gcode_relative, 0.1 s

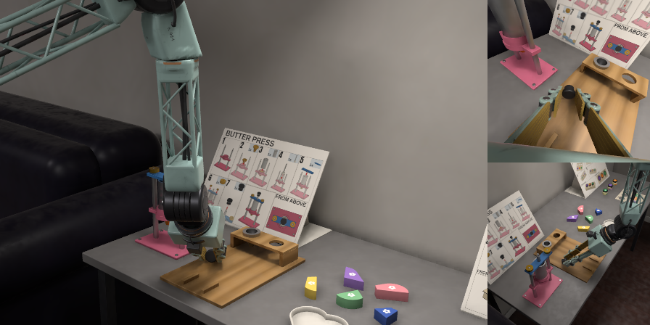R 858 -94 822, 61 37 -70, 51 -86 -1, 34. Camera -228 -1145 1539, 72 62 -29, 66 -75 1

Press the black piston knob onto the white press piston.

G91 G1 X0.0 Y0.0 Z3.5 A0.0 B0.0 C0.0 S0.0
